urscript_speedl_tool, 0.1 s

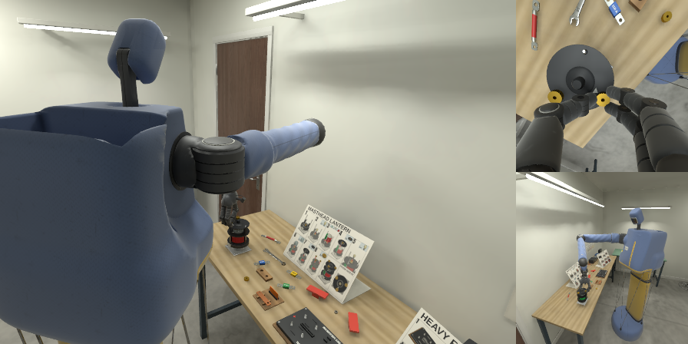R -123 752 1395, 0 100 1, -44 1 -90, 13, tips 0 -20 177, 15 16 178, -15 15 178. Base. Camera 1780, 1 32 95, 100 -3 0

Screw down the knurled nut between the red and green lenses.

speedl(in_tool([-0.004, 0.003, -0.002, 0.00, 0.00, 1.65]), a=5)
rq_move(254)
set_thumb([0.000, 0.000, 0.000])
set_index([0.000, 0.000, 0.000])
set_middle([0.000, 0.000, 0.000])
set_base([0.000, 0.000, 0.00])
